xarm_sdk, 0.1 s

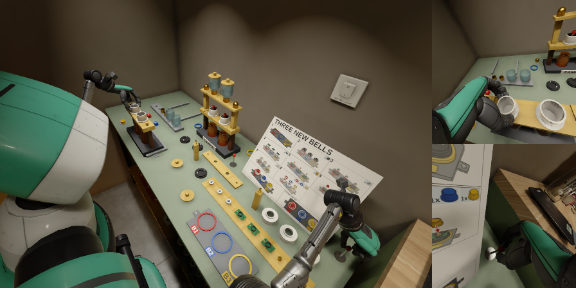R 721 -412 833, 0 0 -100, 49 -87 0, 17, tips 15 31 124, 24 63 126, 6 62 126, -10 40 66, -21 39 60. L 422 604 948, 19 -32 -93, -87 -50 0, 40, tips 15 -16 124, 24 -71 125, 6 -72 125, -10 -43 56, -22 -42 51. Base. Camera 201 -364 1443, 49 61 -62, 80 -60 4
right.set_servo_cartesian([720.6, -412.0, 833.0, 179.9, 0.3, 29.4])
right.set_gripper_position(150)
right.move_thumb(15.3, 30.6, 124.4)
right.move_index(23.6, 63.2, 125.5)
right.move_middle(6.3, 61.9, 125.6)
right.move_ring(-9.9, 40.1, 66.1)
right.move_little(-21.1, 38.7, 59.8)
left.set_servo_cartesian([421.7, 604.0, 948.0, -179.8, -22.0, -60.0])
left.set_gripper_position(357)
left.move_thumb(14.9, -16.3, 124.4)
left.move_index(24.3, -71.5, 125.5)
left.move_middle(5.7, -71.8, 125.3)
left.move_ring(-10.0, -43.4, 55.8)
left.move_little(-21.8, -41.6, 50.9)
base.move(0.0, 0.0, 0.0)

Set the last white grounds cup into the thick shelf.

right.set_servo_cartesian([720.8, -412.0, 830.6, 179.9, 0.3, 29.4])
right.set_gripper_position(76)
right.move_thumb(15.3, 34.6, 124.4)
right.move_index(23.6, 58.2, 125.5)
right.move_middle(6.3, 55.9, 125.6)
right.move_ring(-9.9, 40.1, 66.2)
right.move_little(-20.8, 38.8, 59.9)
left.set_servo_cartesian([421.7, 604.1, 947.9, -179.9, -22.0, -60.0])
left.set_gripper_position(392)
left.move_thumb(14.9, -14.9, 124.5)
left.move_index(24.3, -74.5, 125.5)
left.move_middle(5.7, -74.8, 125.3)
left.move_ring(-10.2, -43.6, 55.6)
left.move_little(-21.4, -41.6, 50.9)
base.move(0.0, -0.1, 0.0)
